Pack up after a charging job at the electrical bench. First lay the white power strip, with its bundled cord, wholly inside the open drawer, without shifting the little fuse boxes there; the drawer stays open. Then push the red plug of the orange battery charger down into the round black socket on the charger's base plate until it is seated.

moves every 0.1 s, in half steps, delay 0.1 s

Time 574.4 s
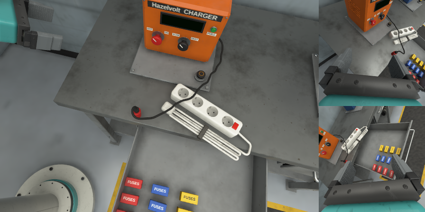C566 R477585221578554533523524406094 L440585343576556533541497409094

hold
L506502499500502500500
L514506497499506498500
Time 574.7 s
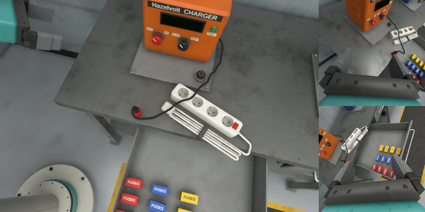C566 R477585221578554533523524406094 L440585343576556532541497409094

L531514490498512496500
L551520485498518496497
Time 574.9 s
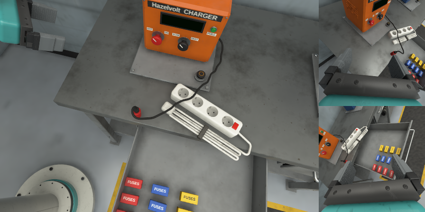C566 R476585221578554533523524406094 L442586343578556530538496408094

L570526479496524497500
L585532473495530496495
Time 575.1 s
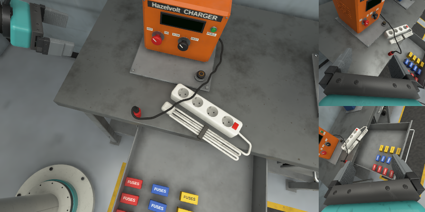C566 R476585221578554533523524406094 L449588340580555523531495405094

L591536470495532496500
L587532472495532498500
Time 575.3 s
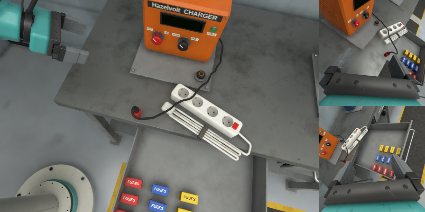C566 R477585221578554533523524406094 L459592337583554512519493402091

L587532472494532501500
L590534468494532501500
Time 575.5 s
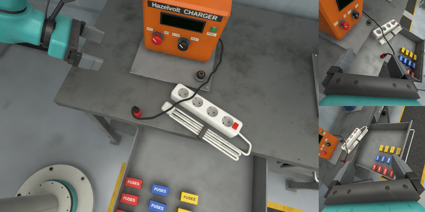C566 R477585221578554533523524406094 L468596334584554501507491401089

L592538469496532502497
L592538469497532504500
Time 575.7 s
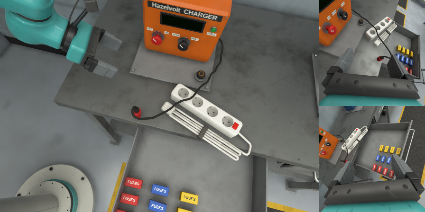C566 R477585221578554533523524406094 L478600331583555489495489401086

L595538470498530505500
L593540471501528506500
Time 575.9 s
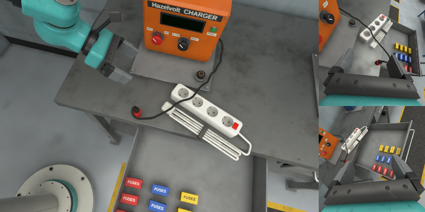C566 R477585221578554533523524406094 L488604328580556479483488402086

L593538471505528509497
L592540472506526511500
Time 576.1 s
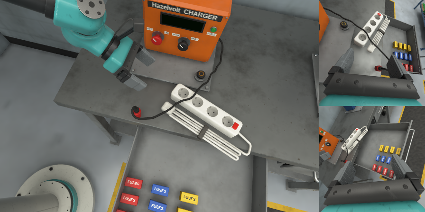C566 R476585221578554533523524406094 L499609324575559471473488405083

L593542471506522511500
L592540474510520511500
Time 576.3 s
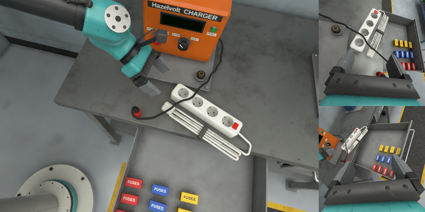C566 R477585221578554533523524406094 L509613321569563465464488408083

L592540476513518511496
L591540475515514510500
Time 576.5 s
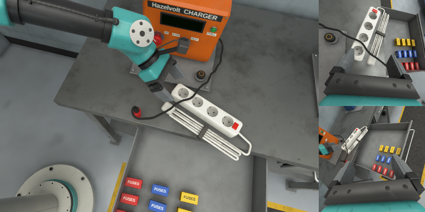C566 R477585221578554533523524406094 L519618319563568462457490410079

L585538477515508508500
L576532480516504505500
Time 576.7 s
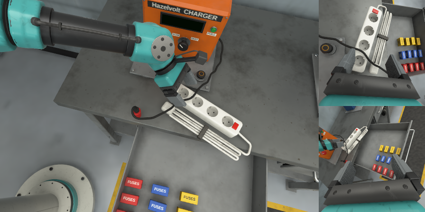C566 R476585221578554533523524406094 L529622316558573463453493412079

L557522488513502502500
L538516491509500500500
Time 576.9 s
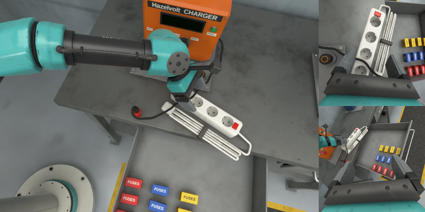C566 R476585221578554533523524406094 L536625314556576467452497412079

L520508494
L510502497
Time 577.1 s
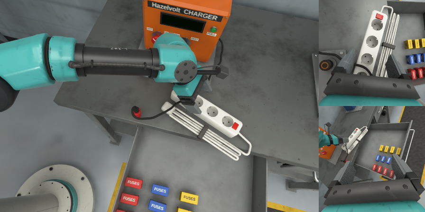C566 R476585221578554533523524406094 L540627313556577469452499412079

hold
hold
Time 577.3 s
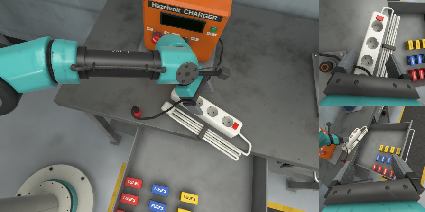C566 R477585221578554533523524406094 L540627313557576469452500412079

L504506500
L512512501
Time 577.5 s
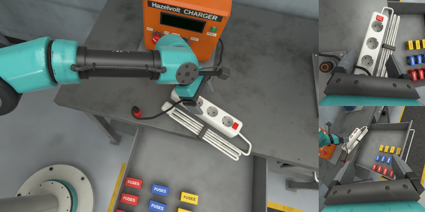C566 R477585221578554533523524406094 L541627313557576469452500412079

L517524498500498500500
L520532496
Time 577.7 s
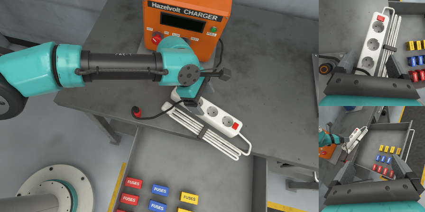C566 R477585221578554533523524406094 L542629313557576469452500412079

L518536495
L513534495
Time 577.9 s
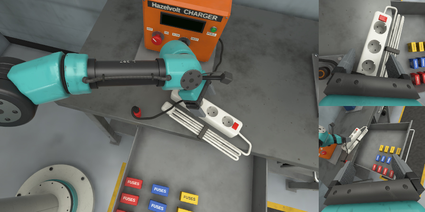C566 R477585221578554533523524406094 L544633313557576469453500412079

L507524496
L505520497
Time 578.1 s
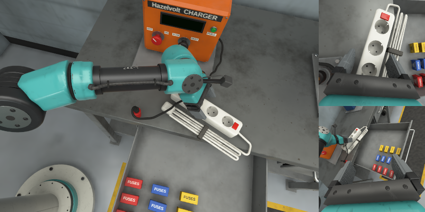C566 R477585221578554533523524406094 L545636312557576469453500412079

hold
L502504499
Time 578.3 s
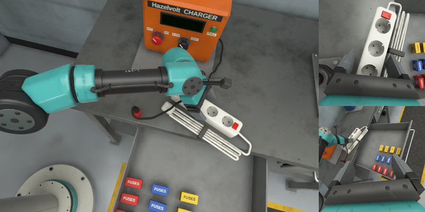C566 R477585221578554533523524406094 L546638312557576469453500412079

hold
L499502498500500500460
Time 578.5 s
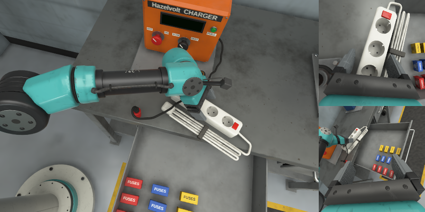C566 R477585221578554533523524406094 L546638312557576469453500412079

L500500500500500500460
L500500500500500500460
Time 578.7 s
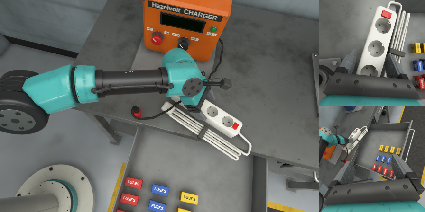C566 R477585221578554533523524406094 L546638312557576469453500412070

L500500500500500500460
L500502500500500500490
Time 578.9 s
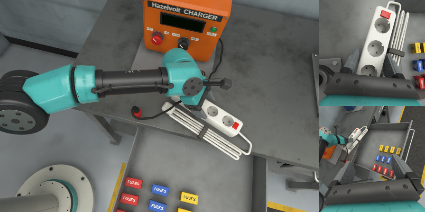C566 R476585221578554533523524406094 L546638312557576469453500412059

L502502499503498501490
L500502500500500500490
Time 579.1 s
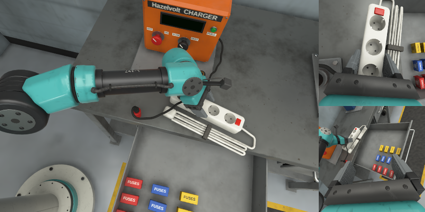C566 R476585221578554533523524406094 L546638312557576470453500412056

L500500500500500500490
hold
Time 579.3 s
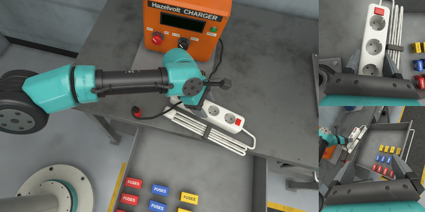C566 R477585221578554533523524406094 L546638312557576470453500412056

hold
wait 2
L500496500498500496500
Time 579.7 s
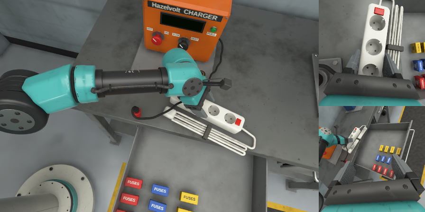C566 R477585221578554533523524406094 L546638312557576470453500412056

L499492498496500493500
L498480496491500487500
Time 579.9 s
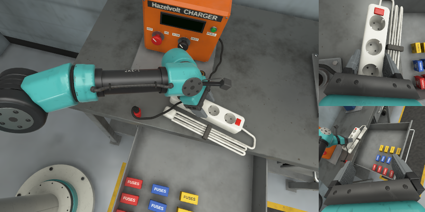C566 R477585221578554533523524406094 L546638312558576469453500412056

L498468496488498481500
L495460498487498475500
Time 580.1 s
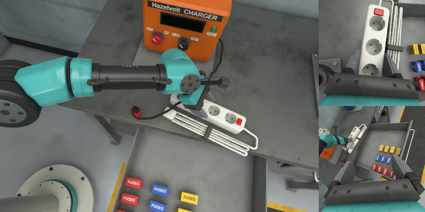C566 R477585221578554533523524406094 L546636311562571467453500412056

L494456494487500475500
L504460482489498479500
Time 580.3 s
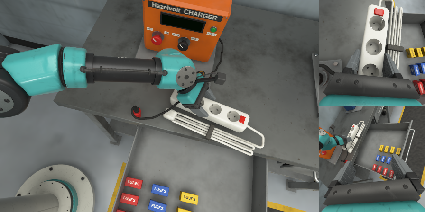C566 R477585221578554533523524406094 L545632311569563464453500412056

L519470463491498482500
L528484451494498489500
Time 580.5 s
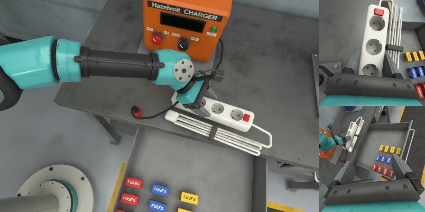C566 R477585221578554533523524406094 L546628308573557462454500411056

L530492450497496495500
L524494460
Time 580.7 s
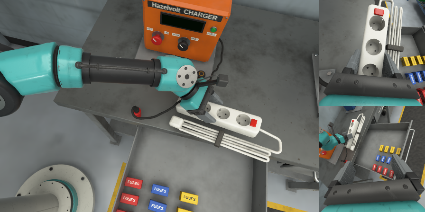C566 R477585221578554533523524406094 L550627302575554462455501411056

L513494477
L506496490
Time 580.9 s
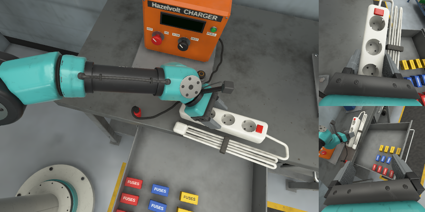C566 R477585221578554533523524406094 L552627299576553463456501410056

L503498496497500499500
hold
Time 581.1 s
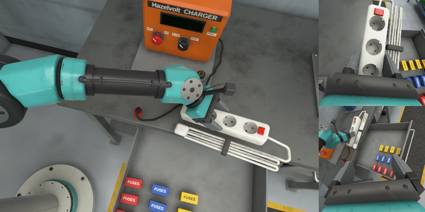C566 R477585221578554533523524406094 L553627298576553463456501410056

hold
hold
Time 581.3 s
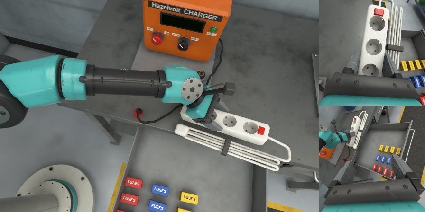C566 R477585221578554533523524406094 L553627298576553463456500410056

L496498493500498500500
L492502481502496504500
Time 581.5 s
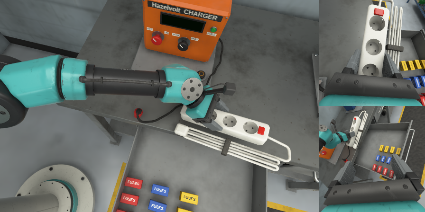C566 R477585221578554533523524406094 L553627298576553463456500410056

L488506461503496510500
L484512445505494518500
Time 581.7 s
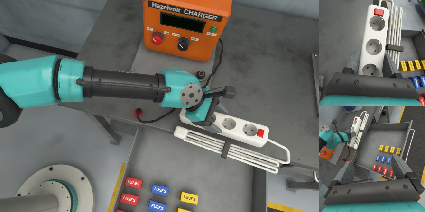C566 R477585221578554533523524406094 L552627295575556465458500409056

L480514427509490520500
L474520417510488524500
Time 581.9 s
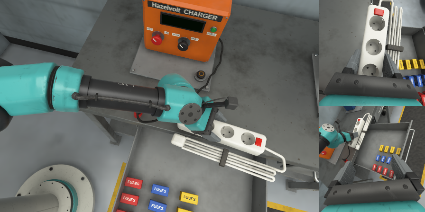C566 R477585221578554533523524406094 L550629288572562469460499408056

L474530412509490525500
L478542424509492520500
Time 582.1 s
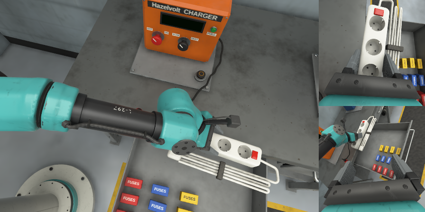C566 R477585221578554533523524406094 L547632279567570475465500406056

L485566449505494513500
L491582480
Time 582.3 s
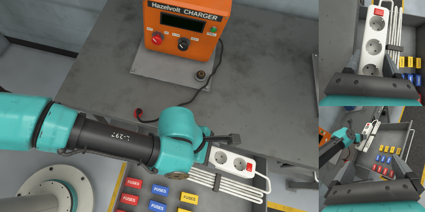C566 R477585221578554533523524406094 L545638271562575479468500405056

L495590496
L499590498500500500500
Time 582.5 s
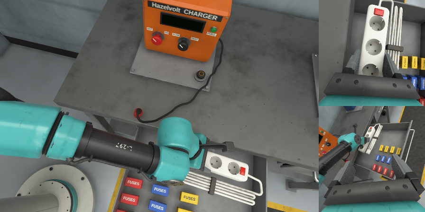C566 R477585221578554533523524406094 L544648270561576479468500405056

L498590501
L498584501
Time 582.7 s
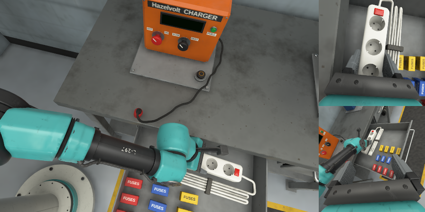C566 R477585221578554533523524406094 L544658270561576480468500405056

L499568498
L499552498
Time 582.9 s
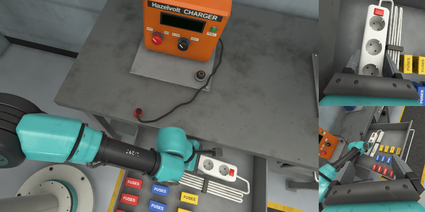C566 R477585221578554533523524406094 L544667270561577480468500405056

L498534501
L498522501
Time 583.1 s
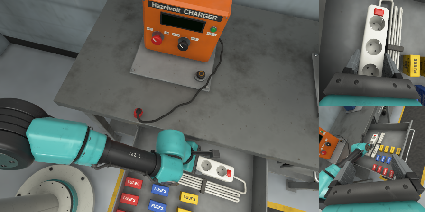C566 R477585221578554533523524406094 L544673269561577480468500405056

hold
L498504501
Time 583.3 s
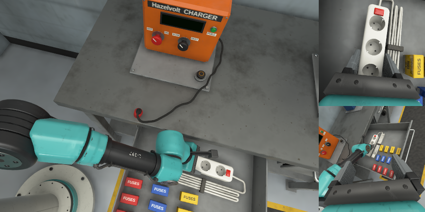C566 R477585221578554533523524406094 L544674270562576479468500405056

hold
hold
L499504498501500502510
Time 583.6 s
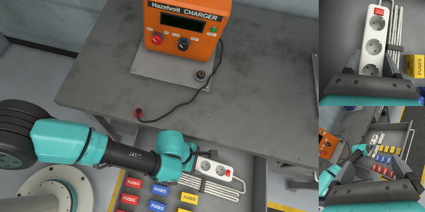C566 R477585221578554533523524406094 L544674270562576480468500405056

hold
L500502500
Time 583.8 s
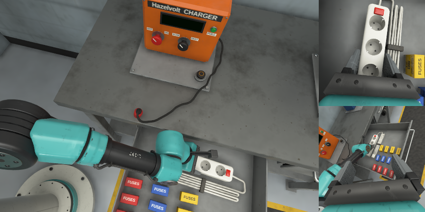C566 R477585221578554533523524406094 L544675270562576480468500405062

hold
hold
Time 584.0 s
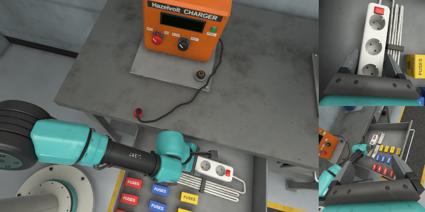C566 R477585221578554533523524406094 L544675270561576480468500405066

hold
L499490498
L499478498
